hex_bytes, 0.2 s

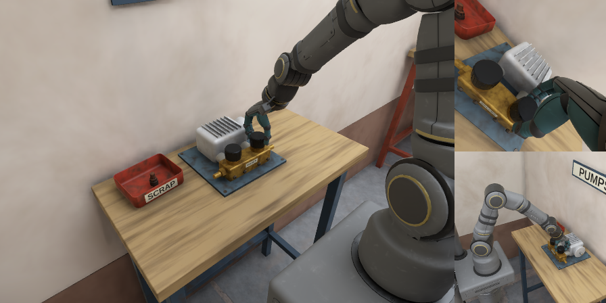R 75 419 638, 9 99 -11, -61 14 78, 44, tips 13 11 104, 17 67 105, 4 68 105. Base. Camera 1325, -1 59 81, 100 1 0

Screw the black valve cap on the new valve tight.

8038067FE7EA74B32674B800800800800800800800800800800800800
